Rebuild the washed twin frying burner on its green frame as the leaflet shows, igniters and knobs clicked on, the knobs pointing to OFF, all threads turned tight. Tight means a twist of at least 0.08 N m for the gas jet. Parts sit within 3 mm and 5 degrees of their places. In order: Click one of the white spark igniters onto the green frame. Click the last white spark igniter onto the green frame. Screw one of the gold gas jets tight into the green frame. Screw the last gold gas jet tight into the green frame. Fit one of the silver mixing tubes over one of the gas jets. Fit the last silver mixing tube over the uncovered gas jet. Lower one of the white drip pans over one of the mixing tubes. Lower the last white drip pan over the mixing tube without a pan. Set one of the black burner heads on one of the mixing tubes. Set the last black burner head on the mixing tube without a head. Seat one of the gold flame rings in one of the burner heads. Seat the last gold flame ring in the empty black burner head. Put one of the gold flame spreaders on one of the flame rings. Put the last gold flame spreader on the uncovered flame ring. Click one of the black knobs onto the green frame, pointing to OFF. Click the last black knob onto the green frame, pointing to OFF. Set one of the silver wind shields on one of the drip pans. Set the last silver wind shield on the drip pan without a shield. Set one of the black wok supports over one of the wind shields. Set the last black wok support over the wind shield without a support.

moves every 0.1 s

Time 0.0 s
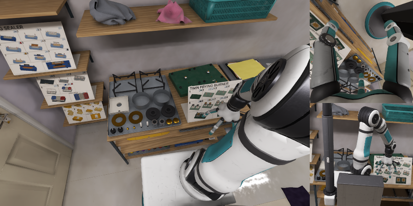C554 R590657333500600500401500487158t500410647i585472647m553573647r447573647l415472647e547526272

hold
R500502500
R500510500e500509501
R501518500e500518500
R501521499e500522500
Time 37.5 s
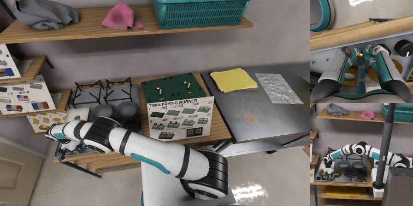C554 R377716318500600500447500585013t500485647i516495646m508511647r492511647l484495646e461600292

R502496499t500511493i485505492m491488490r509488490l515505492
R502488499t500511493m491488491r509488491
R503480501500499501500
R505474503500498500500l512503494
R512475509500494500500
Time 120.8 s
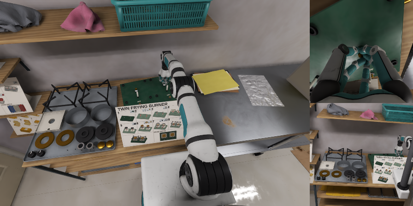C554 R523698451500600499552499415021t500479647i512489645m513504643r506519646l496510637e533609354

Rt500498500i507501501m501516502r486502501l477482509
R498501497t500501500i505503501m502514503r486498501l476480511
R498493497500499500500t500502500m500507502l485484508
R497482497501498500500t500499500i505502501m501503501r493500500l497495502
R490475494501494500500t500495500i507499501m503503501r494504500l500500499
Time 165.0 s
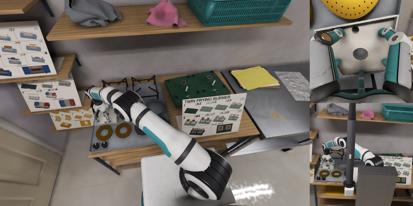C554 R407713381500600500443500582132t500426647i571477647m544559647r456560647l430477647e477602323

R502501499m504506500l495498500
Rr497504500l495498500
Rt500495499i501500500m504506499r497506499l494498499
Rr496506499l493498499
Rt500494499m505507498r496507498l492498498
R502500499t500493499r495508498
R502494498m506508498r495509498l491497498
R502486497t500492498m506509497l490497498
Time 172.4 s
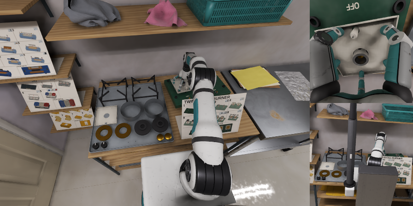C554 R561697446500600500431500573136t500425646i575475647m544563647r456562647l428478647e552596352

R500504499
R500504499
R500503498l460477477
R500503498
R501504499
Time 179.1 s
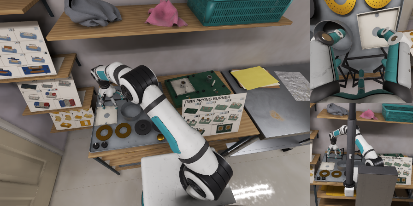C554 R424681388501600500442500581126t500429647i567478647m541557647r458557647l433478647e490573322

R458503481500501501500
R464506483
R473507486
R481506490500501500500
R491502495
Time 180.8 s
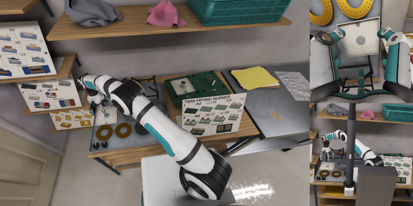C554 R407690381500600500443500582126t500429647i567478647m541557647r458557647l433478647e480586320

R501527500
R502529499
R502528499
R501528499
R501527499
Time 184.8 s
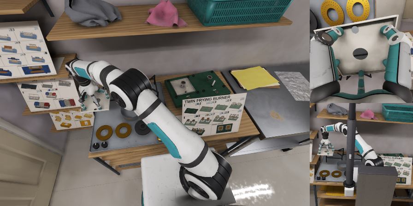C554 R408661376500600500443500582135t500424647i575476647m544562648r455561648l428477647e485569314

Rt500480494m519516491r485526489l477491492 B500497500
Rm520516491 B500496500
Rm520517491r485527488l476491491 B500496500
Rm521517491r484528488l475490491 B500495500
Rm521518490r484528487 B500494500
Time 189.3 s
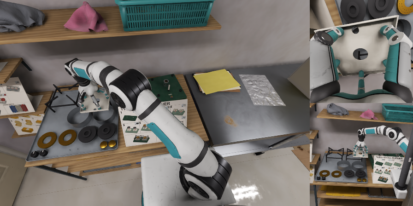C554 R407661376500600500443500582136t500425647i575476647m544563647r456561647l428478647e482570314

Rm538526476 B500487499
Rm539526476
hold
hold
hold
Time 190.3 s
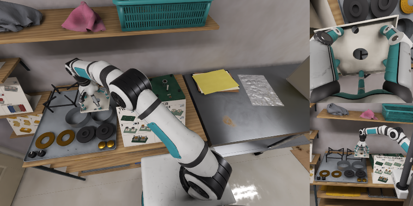C554 R408661376500600500443500582136t500424646i575476647m544562647r456561647l428477647e485569314

hold
R503499500
R510500507t500478493l461476477
R519501515500499500500
R528501523
R535502529500499500500t500479494
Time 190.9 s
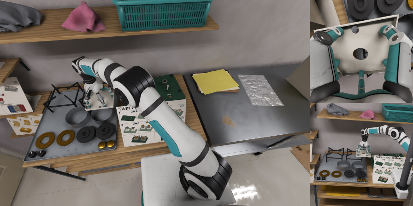C554 R415662382500600500442500582136t500424646i575476647m544562647r456561647l428477647e488568317

R538503532500498500500l461475477
R540503532i500499499
R542504532501499500500
R542504532501498500500
R543503531i501500500
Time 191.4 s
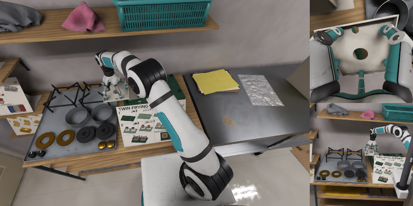C554 R437665401500600500440500580136t500424646i575475646m544562647r456561647l428477647e497568325

R543504530500499500500t500480494
R544504529500498500500m540525476
R544504529
R545504529501499499500t500480495
R545505528501498499500r475537478
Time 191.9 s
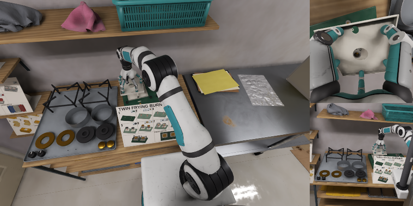C554 R461669418500600500437500578136t500424646i576475646m545562647r456561647l428477647e507571333

R545504526l461474477
R546504526500499500500t500481495
R546504526500498500500
R546505525
R547505524501499500500
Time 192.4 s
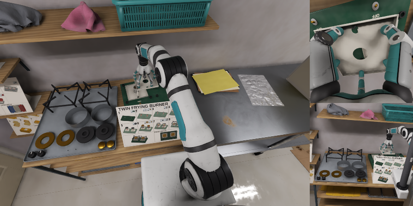C554 R486672433500600499435500576135t500424647i576475646m545561647r456561647l428477647e518577341

R548504523501498500500
R548504522
R548504522500499500500
R546505521500499500500r474537478
R542507518501499500500
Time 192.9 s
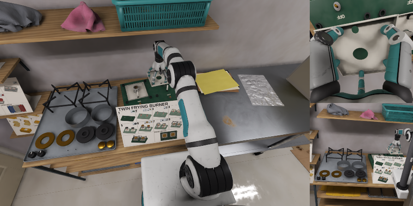C554 R512676446500600499433500574135t500424647i576475646m545561647r456561647l428477647e529587348

R532510512501499500500
R521512507
R511512503
R506510501
R503505500l461474477
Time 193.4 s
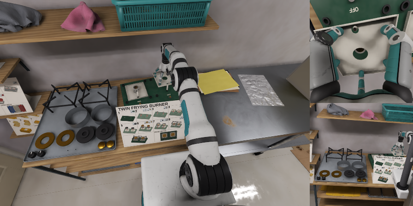C554 R522683450500600500432500573135t500424647i576475646m545561647r456561647l428477647e534595351

hold
hold
hold
R500498498500499500500
R500499498
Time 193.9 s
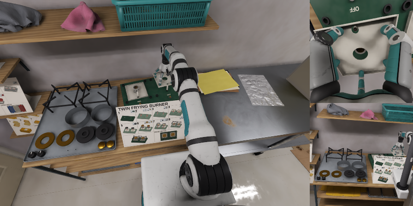C554 R522683450500600500431500573135t500424647i576475646m544561647r456560647l428477647e534596351

R501501498
R501502499
R501503499
R501504498l462473477
R501503498
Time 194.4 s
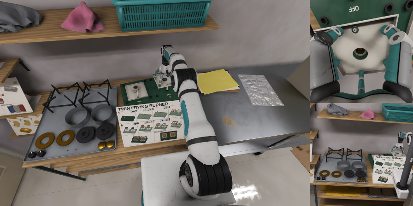C554 R522686450500600500431500573135t500424647i576475646m544561647r456560647l428477647e534597352

R501503498
R501504499
R501504499l461475477
R501504498l460476477
R501503498l460477477
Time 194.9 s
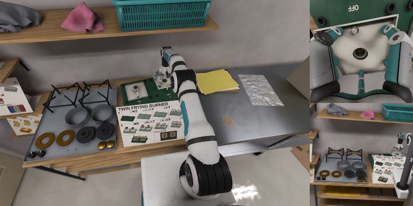C554 R522689450500600500431500573135t500424647i576475646m545561647r456561647l430473647e533599352

R501503498
R501503499l459479477
R501504499t500481494
R501504499
R502504498m540525476l459480477
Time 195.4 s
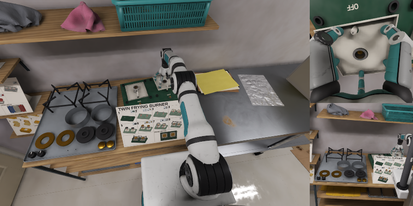C554 R522692450500600500431500573135t500424647i576475646m545561647r456561647l430474647e533601352

R502503498
R501503498l458481477
R501504498
R501504498l458482477
R501503499t500481495
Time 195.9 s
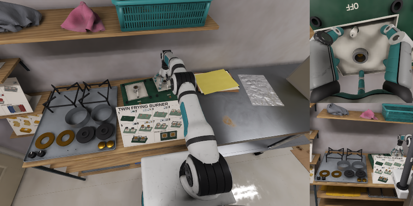C554 R522695450500600500431500573135t500424646i576475646m545562647r457561647l430474647e534603353

R501503499l458483477
R501504498m540525476
R501504498r473536478
R501503498l457483478
R501503499
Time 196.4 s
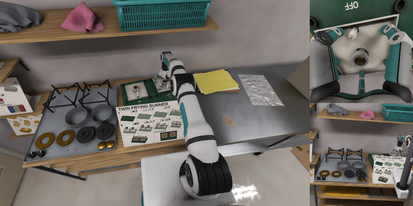C554 R522698450500600500431500573136t500425647i576475646m546562647r457562647l430475647e533605353

R501503499m539525476r472536478l457484478
R501504498r472535478
R501504498
R501504498m539525476r471535478l457484478
R501503499l456485478
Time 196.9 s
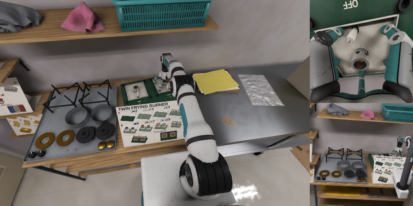C554 R522701450500600500431500573136t500425647i576475646m546562647r457562647l430475647e533607353

R501503499
R501503498
R501502498l456486477
Rr470534477
hold
Rt500479494r470533478
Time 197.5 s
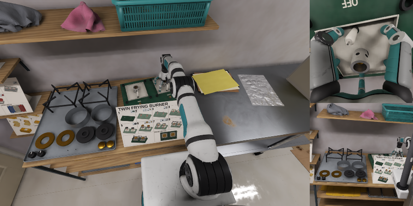C554 R522703450500600500431500573136t500425647i576475646m546562647r457562647l430475647e533609353

R501499498500500500500l456486478
Rt500497499i496501500m510504496r492507496l489498496
R501498498t500501500i495502500m500498499r498499499l499501499
Rt500502500i495502500m498497500r500497499l501502499
Rt500503500i495502500m496496501r502496500l502502500
Rt500504501i492503502m493492502r506492502l508503501
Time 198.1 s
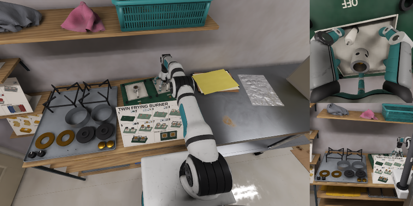C554 R522703450500600500431500573132t500427647i571477646m545560646r457560646l431477646e533609353

Rt500516501i476508501m484479501r515479501l524508500
Rt500498500i499500500m499500500r500499500l501500500
Rt500496499i502499499m502503499r498503499l496499499
Rt500493499i511496499m507510499r493510499l488496500
Rl494498499
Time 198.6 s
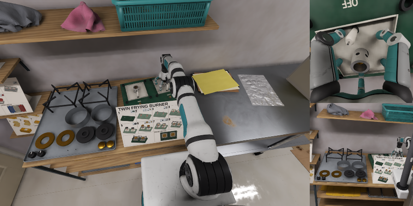C554 R522703450500600500431500573122t500429647i565479647m540555647r460555647l436479647e533609353

Rl497499500
hold
R500499498
hold
R501498498
hold
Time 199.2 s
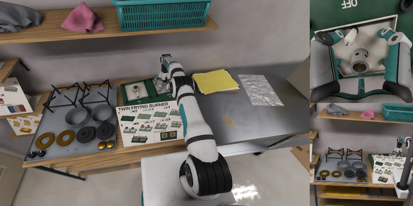C554 R522703450500600500431500573125t500429647i568478647m541557647r459557647l433478647e533609353

R501497498t500503500i499500500m499499500r501499500l501500500
R501490498t500507500i496502500m497496500r503496500l504502500
R500481496t500510500i492503500m495493500r505493500l508503500
R497473490t500510500i490503500m494491500r506491500l510503500
R493469483500501500500i489503500m493491500r507491500l511503500
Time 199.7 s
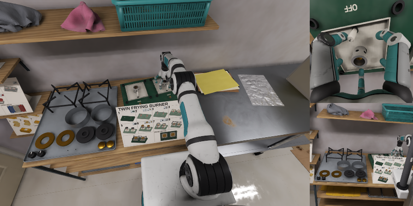C554 R521696448500600500431500573109t500439647i561480647m537551647r463551647l439480647e533599352

R487468474t500504500i489503500m493491500r507491500l511503500
R480469467t500499500i489504500m493491500r507490500l511504500
R472470464499501500500t500493500i489504500m493490500r507490500l511504500
R470475465499502500500i489504500m493490500r507491500l511504500
R465484468t500506499i496501499m498497499r502497499l504501499
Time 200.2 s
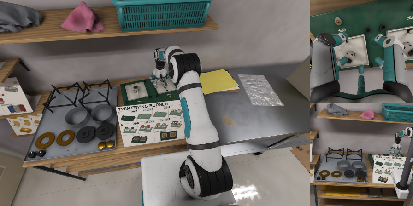C554 R509680432500600501433500574090t500435647i546485647m527538647r473538647l455485647e528572342

R460492470499501500500t500519498i488504496m493490496r507490496l512504496
R457497472499501500500t500503500i498501500m499498500r501498500l502501500
R456498475500501501500t500499500i498501501l502501501
R455499477500502501500t500498501l498499502
R454498479t500506500
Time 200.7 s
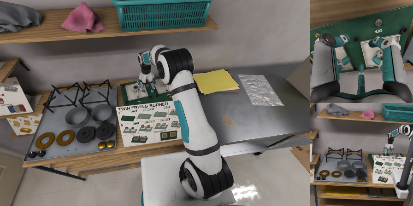C554 R485678418500600500435500576078t500443647i540487647m525534647r475534646l460487647e517565334

R453499481500501500500t500510500
R453499481t500511500
R453500481499501501500t500504500i494502499m496495499r504495499l506502499
R453502481499502501500t500513496i481506493m488483493r512484493l520506493
R454505480t500502500i501500500m500501500r500501500l499500500
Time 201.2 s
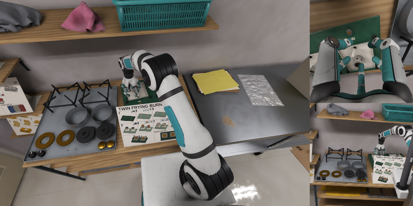C554 R458679408500600500437501578062t500455646i534489645m521529645r479529645l466489645e505568330

R455507479500501500500t500503499i501499500m501501500r499501500l499500500
R456509477t500498501i511496503m507509503r493509503l489497503
R457509474500501501500t500500501
R460509471501502501500
R463509468
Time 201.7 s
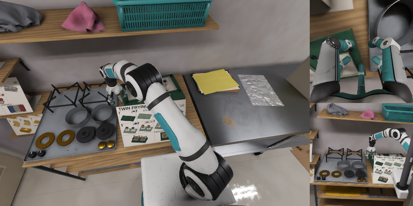C554 R433684394501600500439500579067t500458646i539487646m524533646r476533646l461488646e492574325

R466509463500501501500
R470509460
R475509457500501500500
R480509454500502500500
R486509451
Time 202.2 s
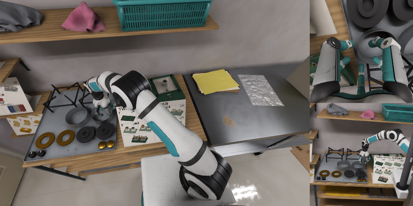C554 R417690372501600500441500581067t500458647i540487646m525533646r475534646l461487646e484573316

R492509451500501501500
R496508454
R499507459499501500500
R501506467
R501504476
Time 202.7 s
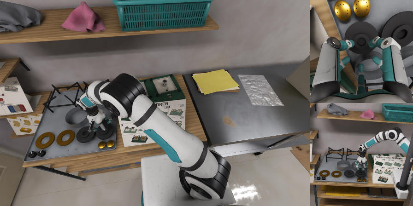C554 R414695349500600500442500582067t500458647i540487646m525533646r475534646l461487646e481567306

R501501488
hold
R502499499
hold
R501500499
R501508499
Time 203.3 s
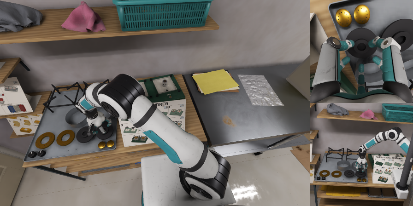C554 R414696346500600500442500582067t500458647i540487646m525533646r475534646l461487646e480567305

R501517500
R501520500
R501519500
R501514499
R502510499t500502499i499500500m499499500r501499500l501500500
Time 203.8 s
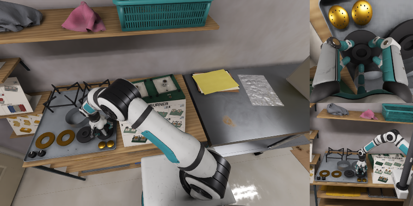C554 R414706346501600500442501582067t500458647i540487646m525533646r475534646l461487646e477573307

R501506499t500505500i496501500m497497500r502497500l504501500
R501505499
Rt500504500i496502500m497497500r502497500l504501500
Rt500505500i496502500m498497500r502497500l504501500
Rt500505500i496502500m498497500r502497500l504501500
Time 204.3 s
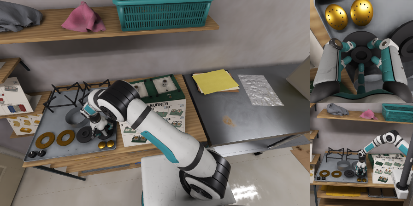C554 R414708346500600500442500582058t500464646i535489646m522530646r478530646l465489646e477575308

Rt500505500i496501500m498497500r502497500l504501500
Rt500505500i496501500m498497500r502497500l504501500
Rt500499500i500499500m498497500r502497500l504501500
Rt500499500m498497500r503497500l499500500
Rt500505498i494501498m498496498r503497498l505502498
Rt500515495i483506493m491488494r509488494l515506493
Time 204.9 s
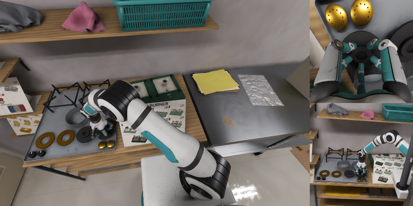C554 R414708346500600500442500582049t500468647i533489646m519526646r481526646l469490646e477575308

Rt500522491i473509487m484479487r515479488l526509487
R501498499t500522489i471510485m483477485r517477485l529509485
R501492500501500501500m483476485l528507485
R501483500
R501472501t500520490r518477485
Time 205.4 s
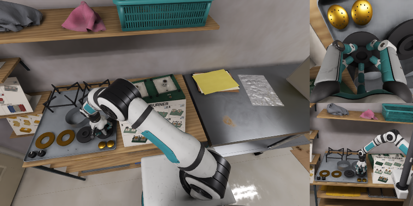C554 R414705346500600500442500582047t500470646i531490646m519526646r481526646l470492645e478573307

R503463504
R505457512
R507455522
R511460532500499500500
R516466540
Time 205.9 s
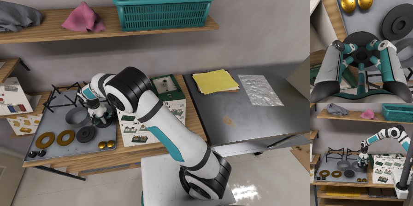C554 R418684358500600500442500581047t500470646i531490646m519526646r481526646l470492645e485563308

R519470543500499500500
R522472542500498499500
R525473541500498499500m482477485r518478485l528505486
R527474540
R531480540500499500500
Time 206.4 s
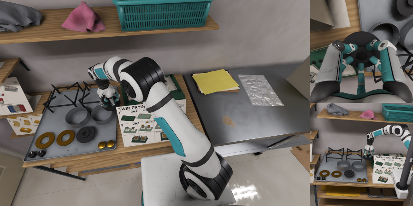C554 R431670382500600500440500580047t500470646i531490646m518526646r481526646l470491646e494561316

R534487540501498500500
R537493538501498500500
R539495536
R541497535500499500500
R543498534500498500500
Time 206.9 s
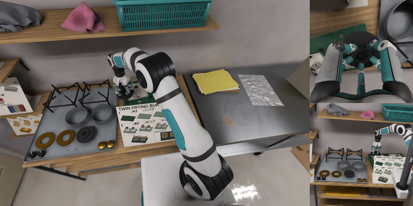C554 R452669403500600499437501578047t500470646i531490646m518526646r481526646l470491646e503563325

R544498532
R545497530501499500500
R546497529501498500500
R546497528
R546497528500499500500r519478485
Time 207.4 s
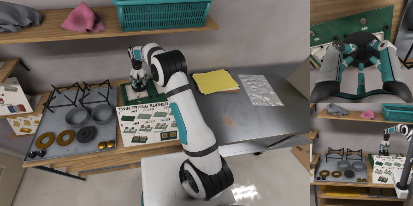C554 R477669420500600500435500576047t500470646i531490646m518526646r481526646l470491646e513566333

R547497528500498500500
R547497528
R547497527501499500500
R546497528501498500500
R546497528
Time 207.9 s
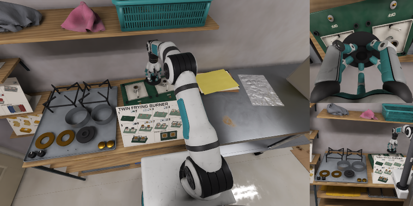C554 R502669436500600500432500574047t500470646i531490646m518526646r481526646l470491646e524572341

R546498529500499499500
R544499529500498499500i472510485r520479485
R538504526
R531510520501499500500
R519517511
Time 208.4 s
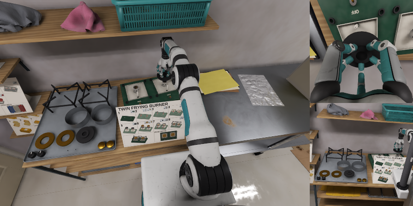C554 R522673450500600499431501572047t500470646i531491646m518526646r481526646l470491646e533590350

R507520504
R502517500
R501511499
R501504498
hold
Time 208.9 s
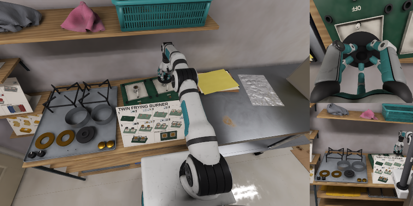C554 R523682451500600500431501572047t500470646i531491646m518526646r481526646l470491646e534597351

hold
hold
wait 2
R501498498501500501500
R501499498
R502500497
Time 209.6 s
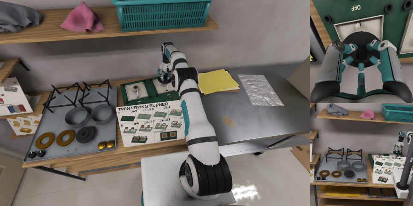C554 R523682451500600501431499572047t500470646i531491646m518526646r481526646l470491646e534596351

R501502498
R501502499
R501502498
R501501498m482477485r521479485
R501501498
